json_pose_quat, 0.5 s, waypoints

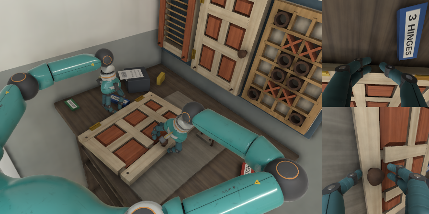R 479 -179 44, 19 39 -90, 40 81 43, 56, tips 0 -38 145, 12 35 147, -12 35 147. L 615 68 36, -9 -19 -98, 90 -44 0, 18, tips 0 18 146, 12 -17 147, -12 -17 147. Base. Camera -128 -286 742, 75 16 -65, 25 -97 6
{"right": {"position": [0.479, -0.179, 0.044], "rotation": [0.048, 0.221, 0.950, 0.216], "gripper": 0.056, "thumb": [0.000, -0.038, 0.145], "index": [0.012, 0.035, 0.147], "middle": [-0.012, 0.035, 0.147]}, "left": {"position": [0.615, 0.068, 0.036], "rotation": [0.055, 0.844, 0.525, -0.090], "gripper": 0.018, "thumb": [0.000, 0.018, 0.146], "index": [0.012, -0.017, 0.147], "middle": [-0.012, -0.017, 0.147]}, "base": [0.000, 0.000, 0.000]}

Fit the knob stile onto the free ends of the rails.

{"right": {"position": [0.486, -0.167, 0.045], "rotation": [0.048, 0.221, 0.949, 0.219], "gripper": 0.043, "thumb": [0.000, -0.033, 0.146], "index": [0.012, 0.034, 0.147], "middle": [-0.012, 0.034, 0.146]}, "left": {"position": [0.613, 0.064, 0.036], "rotation": [0.058, 0.844, 0.525, -0.093], "thumb": [0.000, 0.018, 0.145], "index": [0.012, -0.018, 0.147]}}
